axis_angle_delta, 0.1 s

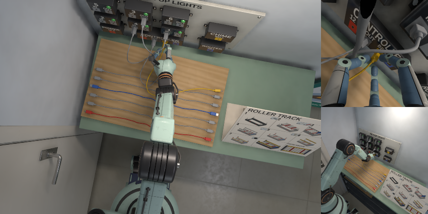R 687 46 979, 87 16 -47, 26 -96 15, 27, tips 0 -21 146, 19 10 146, -19 11 147. Base. Camera 347 27 2015, 8 -1 -100, 17 -98 2

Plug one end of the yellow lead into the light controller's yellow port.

position: 0.1 0.1 0.3; rotation: 0.82 0.44 -0.37 3.4; gripper: 1.8; thumb: 0.0 0.5 0.0; index: -0.4 -0.2 0.0; middle: 0.4 -0.2 0.0
base: 0.0 0.0 0.0
